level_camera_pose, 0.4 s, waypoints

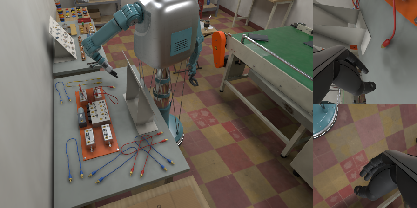R 400 1191 1613, 60 70 -39, -37 67 64, 25, tips 15 27 124, 21 67 125, 4 67 126. L -305 933 1373, 50 82 28, -58 8 81, 14, tips 15 -27 125, 15 -67 125, 6 -43 74. Base. Camera 1795, 1 67 75, 100 -2 0
R600798653560570461463567564025t500500500i500500500m500500500 L424733593550582528442508581014t500500500i500500500m500500500 B500500500

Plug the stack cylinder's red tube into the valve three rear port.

Rm500500499 L418733582566575504484509598014t500500499m500500499
